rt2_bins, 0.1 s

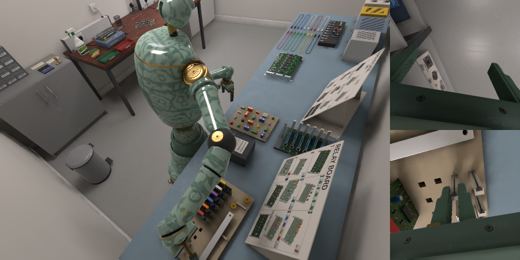R -248 -686 903, 0 1 -100, -91 -42 0, 11. L 398 105 706, 0 0 -100, 0 100 0, 110. Base. Camera -166 -869 1697, 16 62 -77, 89 -42 -15

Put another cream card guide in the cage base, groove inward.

0 128 128 135 128 128 128 241 128 128 128 128 128 128 0 128 128 128
